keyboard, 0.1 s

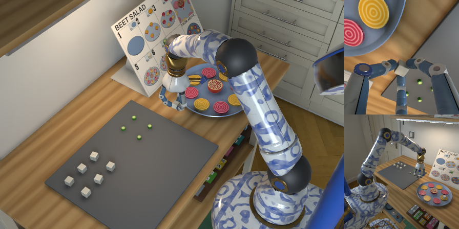R 14 1054 986, 0 100 -1, -51 -1 -86, 22, tips 0 -18 145, 17 9 146, -17 9 146. Base. Camera 1127, 0 75 66, 100 0 0

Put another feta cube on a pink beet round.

> d21 w13 x15
